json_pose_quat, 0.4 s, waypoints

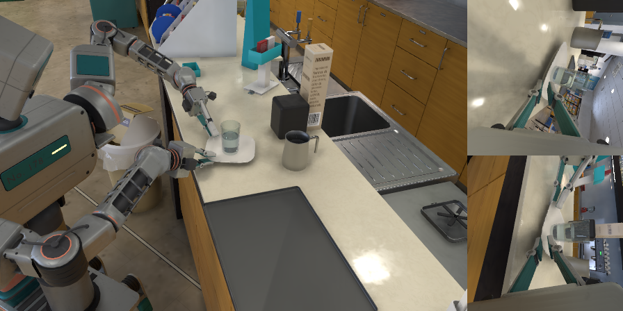R 419 386 25, 15 87 -46, 7 46 89, 14. L 356 516 25, 77 -44 -46, 40 -23 89, 13. Camera 987 -488 785, -39 71 -59, 87 48 1
{"right": {"position": [0.419, 0.386, 0.025], "rotation": [0.044, 0.069, 0.852, 0.517], "gripper": 0.014}, "left": {"position": [0.356, 0.516, 0.025], "rotation": [0.448, 0.739, 0.430, 0.263], "gripper": 0.013}}

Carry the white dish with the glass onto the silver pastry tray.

{"right": {"position": [0.418, 0.386, 0.025], "gripper": 0.000}, "left": {"position": [0.356, 0.517, 0.025], "rotation": [0.448, 0.738, 0.430, 0.263], "gripper": 0.000}}
